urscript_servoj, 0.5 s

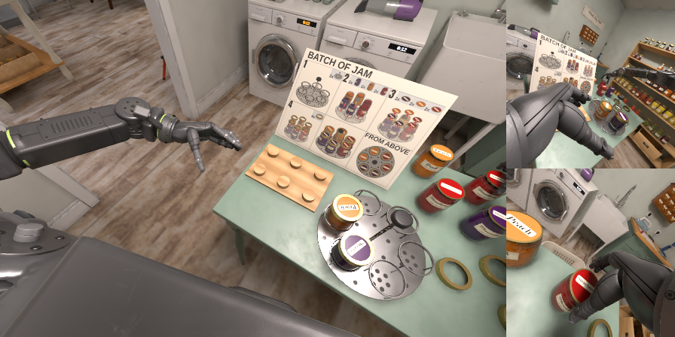R joints 91 58 -118 57 88 -33 28, 621 -527 108, 0 0 -100, 94 -34 0, 80, tips 12 -7 104, 20 86 105, 5 86 105, -8 34 55, -18 33 50. L joints 32 79 -49 115 153 -48 -14, 378 179 232, -49 -80 -34, -85 52 -1, 81, tips 13 11 103, 18 -85 105, 3 -89 106, -11 -90 103, -23 -85 87. Torso joints 792. Base. Camera 122 22 601, 54 17 -82, 30 -95 0
servoj([1.5868, 1.0165, -2.0653, 1.0030, 1.5418, -0.5676, 0.4887]) # right
rq_move(2) # right
set_thumb([0.012, -0.007, 0.104]) # right
set_index([0.020, 0.086, 0.105]) # right
set_middle([0.005, 0.086, 0.105]) # right
set_ring([-0.008, 0.034, 0.055]) # right
set_little([-0.018, 0.033, 0.050]) # right
servoj([0.5584, 1.3807, -0.8586, 2.0026, 2.6746, -0.8366, -0.2418]) # left
rq_move(0) # left
set_thumb([0.013, 0.011, 0.103]) # left
set_index([0.018, -0.085, 0.105]) # left
set_middle([0.003, -0.089, 0.106]) # left
set_ring([-0.011, -0.090, 0.103]) # left
set_little([-0.023, -0.085, 0.087]) # left
set_torso([0.792])
set_base([0.000, 0.000, 0.0000])

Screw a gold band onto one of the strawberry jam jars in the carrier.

servoj([1.7619, 1.0667, -2.0891, 1.0873, 1.5332, -0.7041, 0.4770]) # right
rq_move(1) # right
set_thumb([0.012, -0.009, 0.104]) # right
set_index([0.020, 0.088, 0.105]) # right
set_middle([0.005, 0.088, 0.105]) # right
set_little([-0.017, 0.033, 0.049]) # right
servoj([0.5544, 1.3800, -0.8522, 2.0031, 2.6722, -0.8373, -0.2382]) # left
set_thumb([0.013, 0.011, 0.104]) # left
set_index([0.018, -0.089, 0.104]) # left
set_little([-0.023, -0.088, 0.085]) # left
